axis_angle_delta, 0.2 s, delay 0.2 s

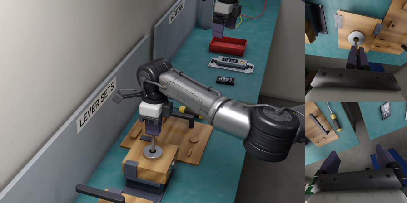R 516 38 313, 0 0 -100, 0 -100 0, 94. L 479 549 190, 0 0 -100, 25 -97 0, 7. Camera -11 1336 861, 45 -72 -53, -84 -55 3

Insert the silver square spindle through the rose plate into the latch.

left position: 0.0 0.0 -2.0; rotation: -0.30 -0.95 0.02 0.1; gripper: 0.0
